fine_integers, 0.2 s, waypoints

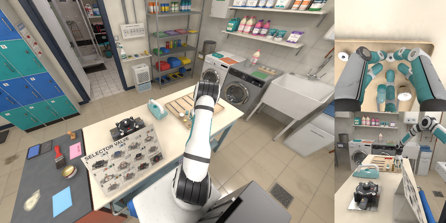R 463 -462 48, -1 1 -100, 79 61 0, 32, tips 0 -24 147, 23 -7 147, 14 19 146, -14 20 147, -23 -8 147. Base. Head -33 44. Camera 11 138 856, 59 -39 -70, -55 -83 0
46338,-46163,4829,-13830,-28083,-22,3220,0,-2404,14674,2257,-746,14654,1421,1947,14638,-1387,1977,14658,-2279,-759,14700,0,0,0,-5842,7765

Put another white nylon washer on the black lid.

46384,-46118,4844,-13843,-28095,3,3221,0,-2486,14634,2288,-739,14647,1455,1930,14672,-1373,1973,14661,-2308,-755,14706,-10,-18,-1,-5839,7765
